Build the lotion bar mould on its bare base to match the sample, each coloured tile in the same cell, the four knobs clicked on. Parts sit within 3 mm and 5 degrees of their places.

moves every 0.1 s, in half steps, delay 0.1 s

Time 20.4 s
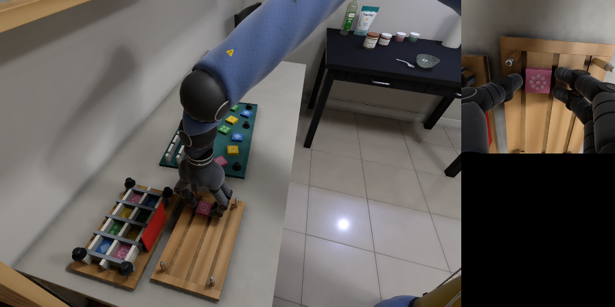C545 R486644348500600501596501473044t500466677i515533678m485533678e570496388

R516436534500496500500t500499500i500501500m500501500
R521454558499492498500
R528474577499490498500t500499500i500501500m500501500
R531490587500490500500
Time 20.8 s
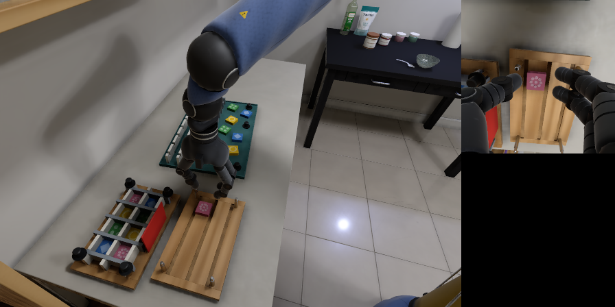C545 R490631358500600501598500479046t500465677i515533678m485533678e581485390

R533498593498488501500e534488519
R533502593498488501500e531494518
R533502593500488500500e527492514
R534502590500486500500e521494512
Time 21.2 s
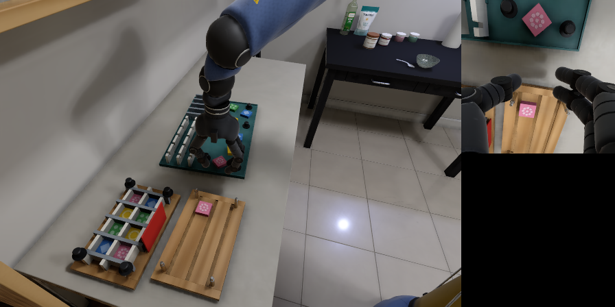C545 R496631376500600500599500486046t500465677i515534678m485534678e588481393

R533502593500488500500
R534504594500488500500
R532504589500488500500
R528508573500490500500
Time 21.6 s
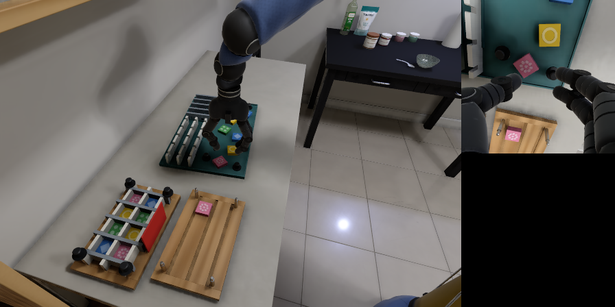C545 R504632400500600500600500497046t500465677i515534678m485534678e596478396

R521516554501492502500
R512524530
R506528513
R502518504502500499500
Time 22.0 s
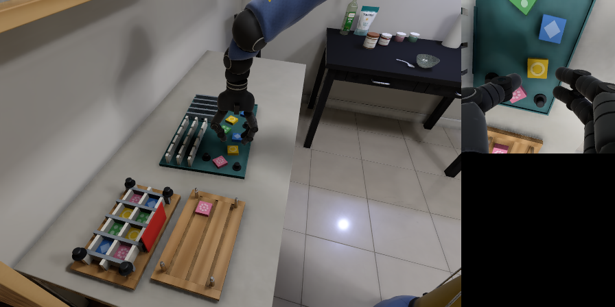C545 R508636410500600499600500502046t500465677i515534678m485534678e597479398

hold
hold
hold
hold
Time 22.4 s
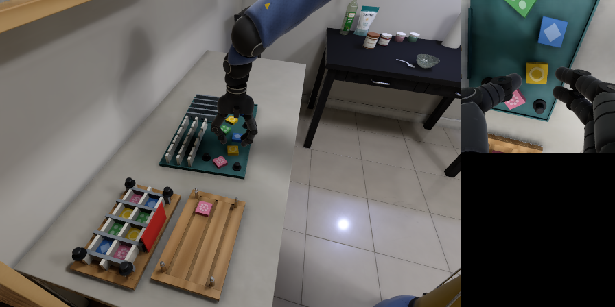C545 R508639411500600500600500502046t500465677i515534678m485534678e595480398

hold
R501498497
R500498496
hold
hold
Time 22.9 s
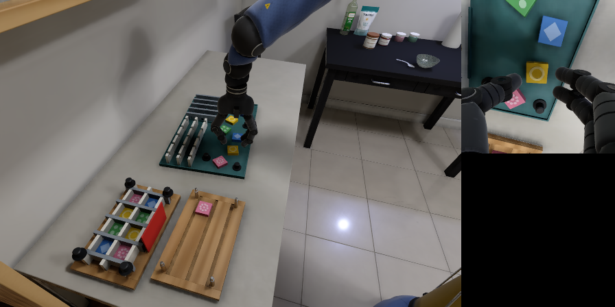C545 R507639410500600500600500502046t500465677i515534678m485534678e595480398

hold
R500516500
R500536500
R499540498e477542511
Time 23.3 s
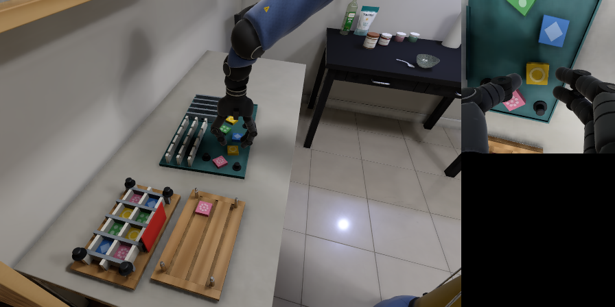C545 R507643410500600500600500502046t500465677i515534678m485534678e593483398

R502534499
R502516499
hold
hold
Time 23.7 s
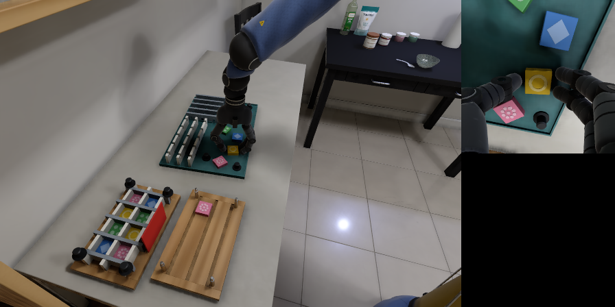C545 R507648411500600500600500502046t500465677i515534678m485534678e592487400

Rt500505500i500495500m500495500
R502500499
Rt500505500
Rt500505500i500495500m500495500
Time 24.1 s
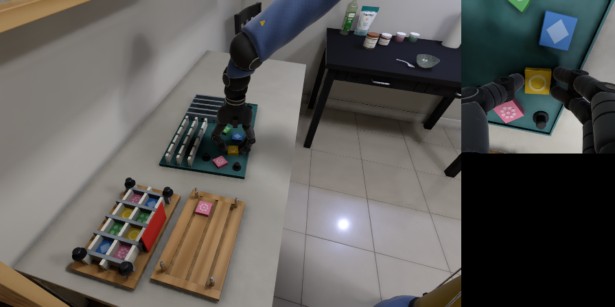C545 R507648411500600500600500502038t500469677i515530678m485530678e592487400

Rt500505500
Rt500502500i500499500m500499500
Rt500505498i500497499m500497499
Rt500509497i500494498m500494498
Rt500510497i500493498m500493498
Rt500510497i500492498m500492498
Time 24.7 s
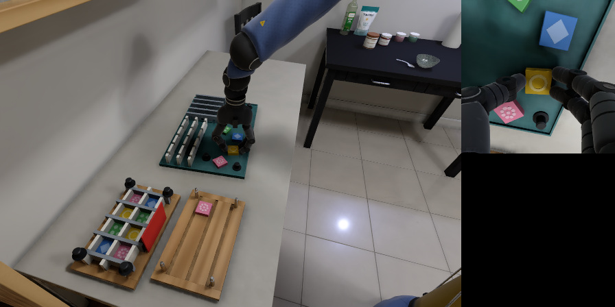C545 R507648411500600500600500502034t500472676i515528678m485528678e592487400

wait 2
R500470496
R498446487
R493440468500504500500
R485452445500506500500
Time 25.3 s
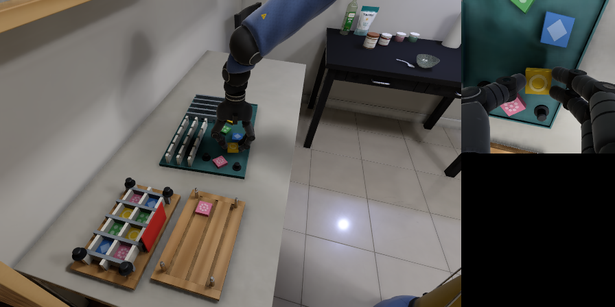C545 R507643410500600500600500502034t500472676i515528678m485528678e594483399

R474468424500510500500
R470482406500512500500
R467488398500512500500e462524490
R468488396500512500500e459528489
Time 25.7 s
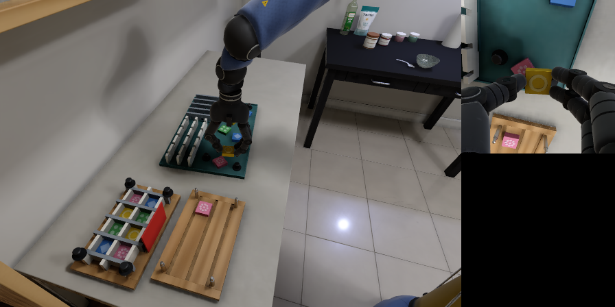C545 R502635394500600500600501495034t500472676i515528678m485528678e592480396

R470490397500512500500e456528486
R469488399500510500500e452530483
R469488398500510500500e449534482
R469488398500512500500
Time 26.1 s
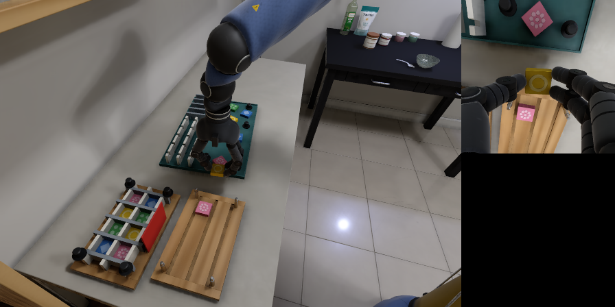C545 R493633368499600501599501485034t500472676i515528678m485528678e583486392

R470488397500512500500
R470488401500512500500
R473490411500510500500
R479494424500508500500
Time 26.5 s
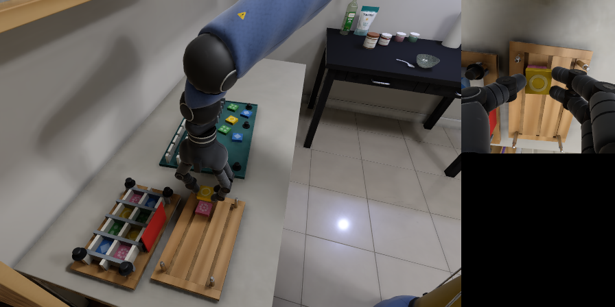C545 R486631346500600501597501476034t500472676i515528678m485528678e572492387

R487504449498506501500
R495514476
R500510491
R502500499500500500500
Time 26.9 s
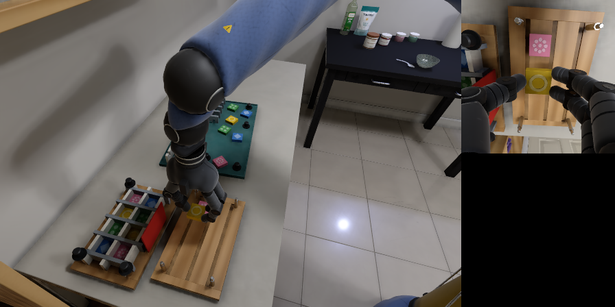C545 R483633336500600501596501473034t500472676i515528678m485528678e568496386

hold
hold
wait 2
R504496503
hold
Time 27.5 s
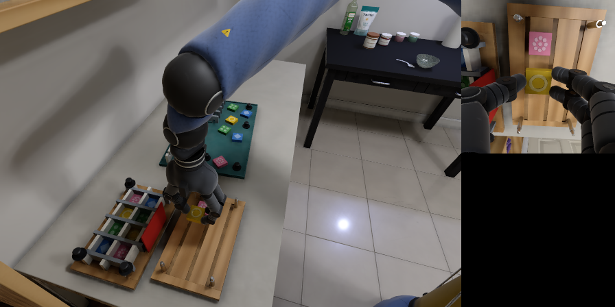C545 R482634336500600501596500473034t500472676i515528678m485528678e568497386

R505496502
hold
hold
hold
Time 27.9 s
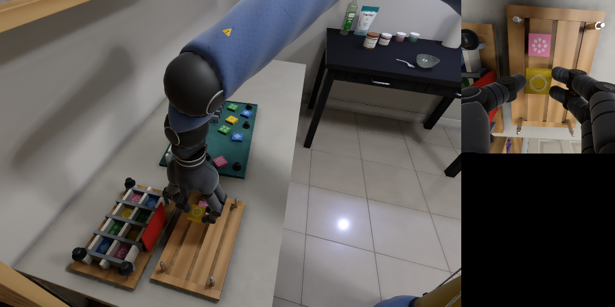C545 R483634336500600501596501473034t500472676i515528678m485528678e568496386

R502512499
R501528502502500499500
R501536502
R502538499
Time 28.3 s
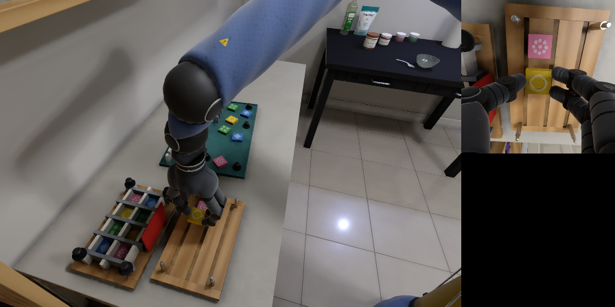C545 R483639337501600502596500473034t500472676i515528678m485528678e566499385

R502532499
R503524501
R504512500
R504502500
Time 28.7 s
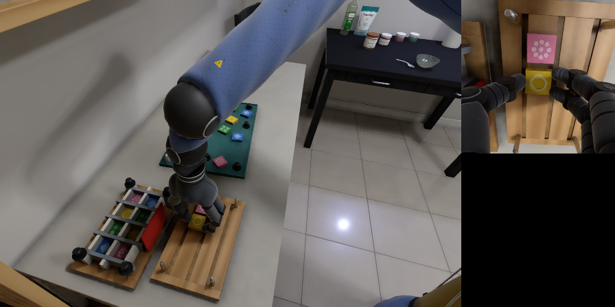C545 R483646337500600502596500473034t500472676i515528678m485528678e564502385

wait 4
R502496499
hold
hold
R504498498
R504500498501498502500t500507498i500494498m500494498
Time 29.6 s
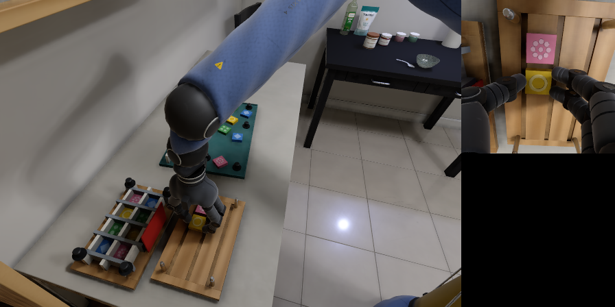C545 R483646337500600502596500473034t500472676i515528678m485528678e564502385

Rt500502500i500498500m500498500
Rt500499500i500501500m500501500
Rt500498500i500502500m500502500
Rt500497500i500504500m500504500
Rt500497500i500504500m500504500
